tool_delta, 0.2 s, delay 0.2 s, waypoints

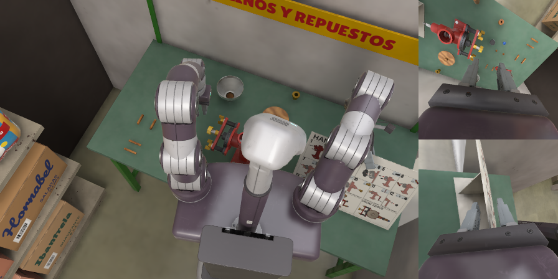R 516 1285 477, 34 71 -61, -37 -49 -79, 40. L -86 1132 618, 0 100 -1, -99 0 17, 42. Base. Camera 1515, -4 91 41, 100 4 0

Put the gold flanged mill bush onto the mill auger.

R500500499500502499460 L499500501500500500500 B499500500
